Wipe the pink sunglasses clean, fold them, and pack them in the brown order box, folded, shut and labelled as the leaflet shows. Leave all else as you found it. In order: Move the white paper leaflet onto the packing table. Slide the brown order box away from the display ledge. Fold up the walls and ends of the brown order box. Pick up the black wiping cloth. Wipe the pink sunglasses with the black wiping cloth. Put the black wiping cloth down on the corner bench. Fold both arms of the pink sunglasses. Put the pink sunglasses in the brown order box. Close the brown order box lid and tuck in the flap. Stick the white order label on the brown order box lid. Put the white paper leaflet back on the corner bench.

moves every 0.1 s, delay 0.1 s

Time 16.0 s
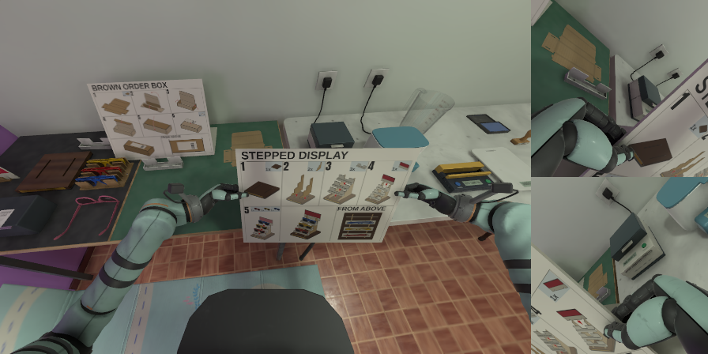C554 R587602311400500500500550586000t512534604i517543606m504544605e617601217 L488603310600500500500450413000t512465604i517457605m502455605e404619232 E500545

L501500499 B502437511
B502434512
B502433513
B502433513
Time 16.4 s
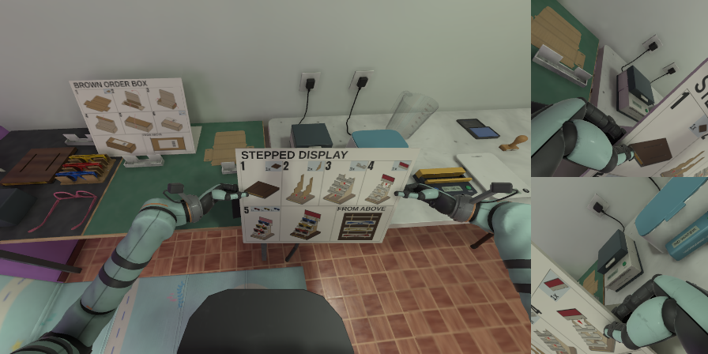C554 R587602311400500500499550586000t513534604i517543606m504544605e620601218 L488602310600501500500450413000t512465604i517457605m502455605e406619232 E500545

B502434512
B502436511
B501441511
B501447510
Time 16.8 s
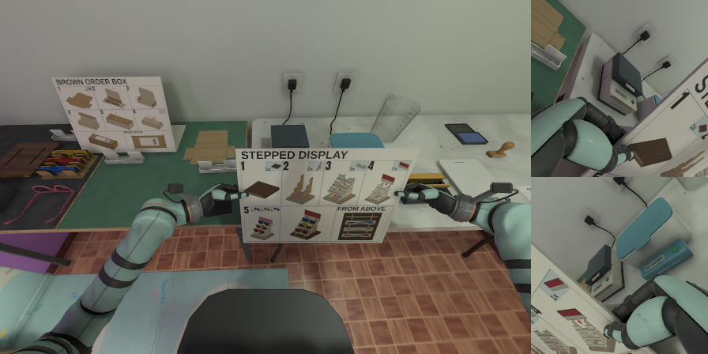C554 R586602311400500500499550586000t513534604i517543606m504544605e615600217 L488602310600501500500450413000t512465604i517457605m502455605e402619232 E500545

B501453508
B501460507
R484494499500500498500 B501469506
B501478505
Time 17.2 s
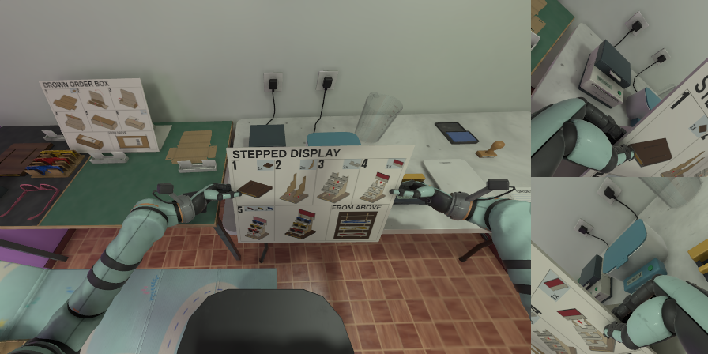C554 R579602311400499500499550587000t513534604i517543606m504544605e610599217 L481601310600502500501450413000t512465604i517457605m502455605e393616230 E500545

B500487503
hold
hold
R496499499 L495503498
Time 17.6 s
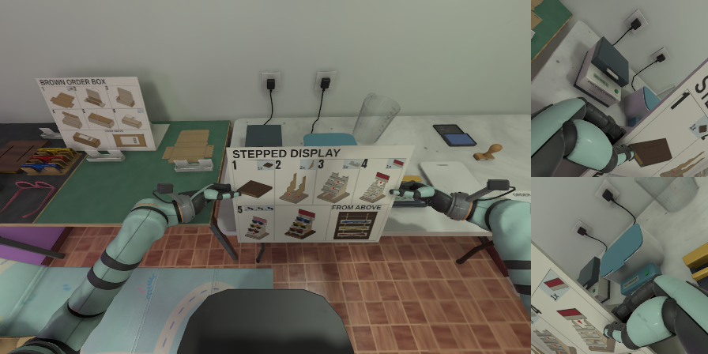C554 R580601311400499500499550587000t513534604i517543606m504544605e612599217 L481601310600501500501450413000t512465604i517457605m502455605e395616230 E500545

hold
Rt506530483
hold
hold
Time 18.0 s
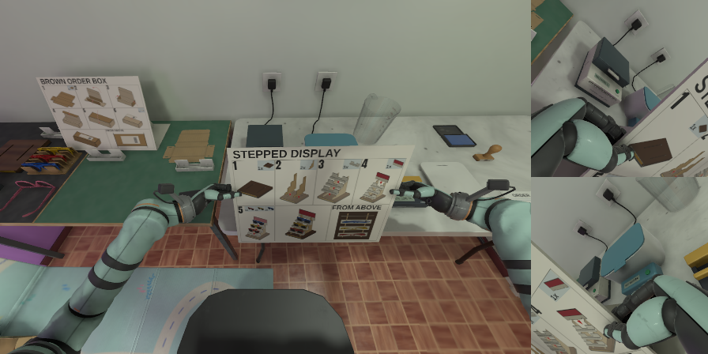C554 R580601311400500500500550587000t513534604i517543606m504544605e613599217 L482602310600501500500450413000t512465604i517457605m502455605e396616230 E500545

hold
hold
R496505515 L496507516
R496511529 L495513530500500500500
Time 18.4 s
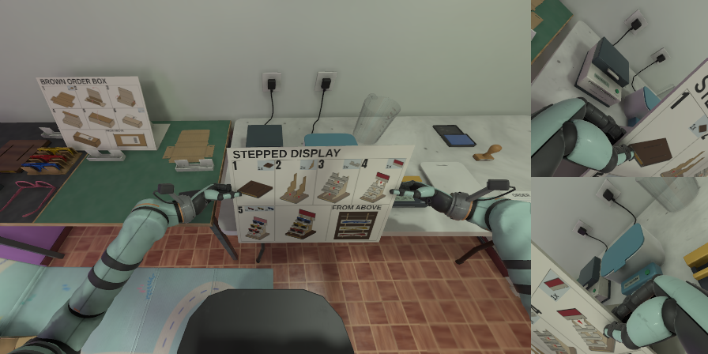C554 R580602312400500500500550587000t513534604i517543606m504544605e613599217 L482602311600501500500450413000t512465604i517457605m502455605e396616230 E500545

R497514525500500500500 L496516524
R498514511 L497516511
R498512501 L498514501
R498510498 L498512497
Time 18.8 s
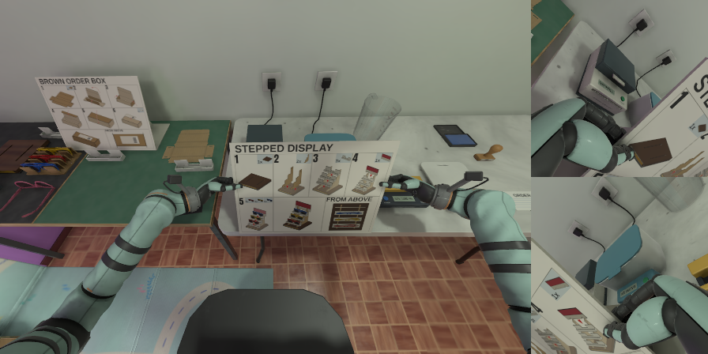C554 R579607320400499499499550587000t513534604i517543606m504544605e612602225 L481608319600500500500450413000t512465604i517457605m502455605e397616235 E500545

R498507498 L497509498
R498503500
Rm500492496 Lt505472485i498521489m502511494
hold
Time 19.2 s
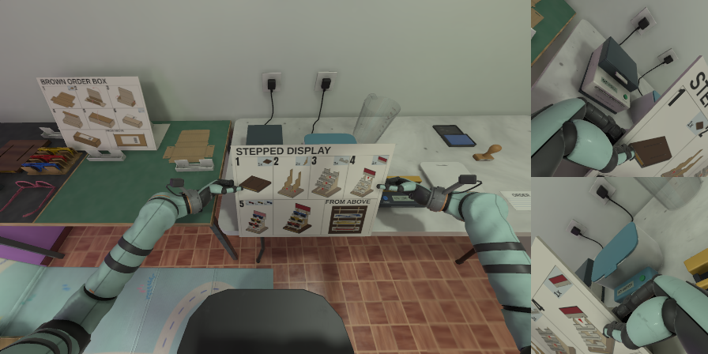C554 R579610320400499500499550587000t513534604i518543606m504544604e610603226 L481610320600501500501450413000t513466604i518456605m503456605e398617235 E500545

hold
Li498521488m498509494
hold
R497499499
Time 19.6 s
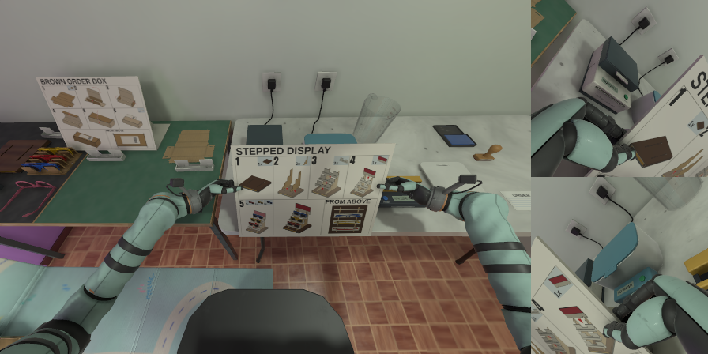C554 R579610320400499500499550587000t513534604i517543606m503544605e610603226 L481610320600501500501450413000t514466604i518457605m506456604e398617235 E500545

hold
L498502499
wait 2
Rt502516493i499488495m501497498 Lt502484494i499511496m499505498
Rt501500500i500499500m500499500 Lt501500500i500501500m500501500
Rt500499500i500501500m500501500 Lt500501500i500499500m500499500
Rt500499500i500501500m500502500 Lt500501499i500499499m501498499
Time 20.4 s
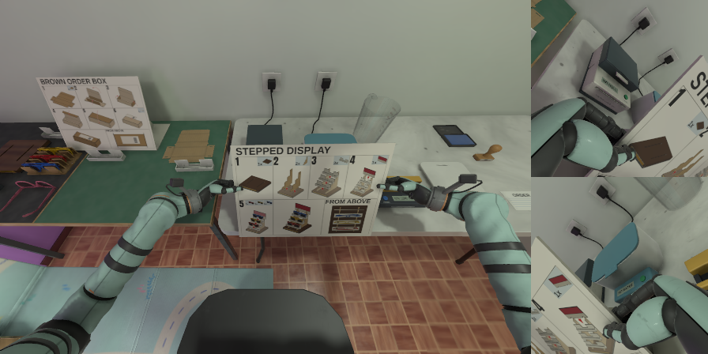C554 R579610320400499500499550587000t513533604i518543606m503544605e610603226 L481610320600501501501450413000t513467604i517456606m505456604e398617235 E500545

Rt500499500i500502500m500503500 Lt500501499i500498499m501498499
Rt500498499i500507501m500503500 Lt500502500i500497500m501497500
Rt500492499i500513500m500508500 Lt500508500i500489500m500491501
Rt500485499i500521497m500513500 Lt500514500i500485500m499486501
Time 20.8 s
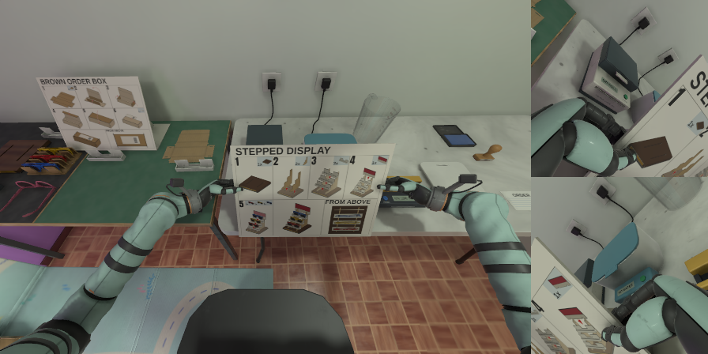C554 R579610320400499500499550587003t513530605i518544606m503547605e610603226 L481610320600501500501450413003t513469604i518454605m506453604e398617235 E500545

Rt500483500i500519498m500516500 Lt500517500i500485500m499483501
Rt500484501i500518499m500517501 Lt500518500i500481500m498480500
Ri500510501 Lt500519500i500481500m498480500
Rt500495500m501507500 Lt500518500i500481500m498480500
